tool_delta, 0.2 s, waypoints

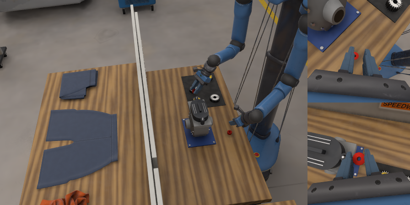R 160 1330 1378, -53 80 -28, -48 -2 88, 29. L 387 1458 1212, -38 78 50, 80 0 61, 24. Base. Camera 1582, -5 72 69, 100 7 0

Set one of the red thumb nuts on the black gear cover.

R500469479504499496471 L500500500 B500500500
